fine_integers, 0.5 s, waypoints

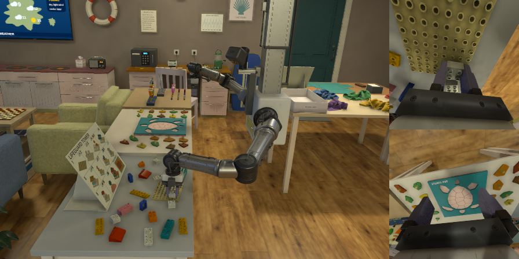R 420 -420 292, 0 0 -100, 0 100 0, 94. L 524 474 32, 0 0 -100, -99 12 0, 30. Base. Camera 458 1737 832, -2 -93 -36, -100 1 2
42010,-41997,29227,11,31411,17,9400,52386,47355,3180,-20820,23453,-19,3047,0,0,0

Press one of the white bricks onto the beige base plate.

42013,-41998,29226,12,31410,17,9400,52368,47484,2880,-20820,23453,-20,26,0,0,0
